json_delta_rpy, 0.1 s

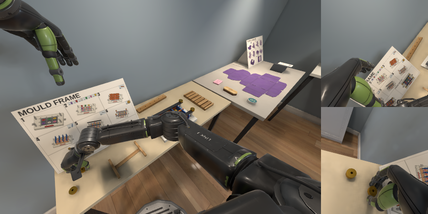R 374 255 15, 0 2 -100, 16 99 2, 21, tips 15 27 125, 24 63 126, 6 64 125, -10 41 66, -21 39 60. L 443 128 424, 0 0 -100, -100 0 0, 96, tips 15 12 123, 21 -106 124, 4 -106 125, -13 -107 122, -28 -104 102. Base. Camera 102 -22 551, 70 -22 -68, -29 -96 0

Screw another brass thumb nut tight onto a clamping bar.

{"right": {"grip": 0.07, "thumb": {"thumb_x": 0.4, "thumb_y": 4.3, "thumb_z": -0.7}, "index": {"index_x": -0.4, "index_y": -2.7, "index_z": -0.4}}}
